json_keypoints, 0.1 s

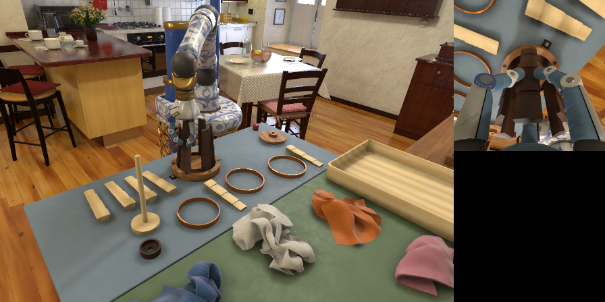R 437 -367 152, 0 -1 -100, -100 6 0, 16, tips 0 -17 146, 14 8 146, -13 8 147. Base. Camera 1162 -840 598, -65 59 -49, 66 75 4
{"arm": {"points": [436.7, -365.6, 272.1, 455.2, -367.7, 152.1, 419.1, -365.6, 152.0], "thumb": [0.0, -16.7, 146.3], "index": [14.5, 7.7, 146.3], "middle": [-12.8, 8.0, 147.4]}, "base": [0.0, 0.0, 0.000]}

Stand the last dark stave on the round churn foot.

{"arm": {"points": [436.2, -364.7, 263.6, 447.1, -366.5, 143.6, 426.1, -365.3, 143.5], "thumb": [0.0, -13.1, 144.8], "index": [6.3, 10.3, 143.7], "middle": [2.6, -1.0, 138.7]}, "base": [0.0, 0.1, 0.000]}
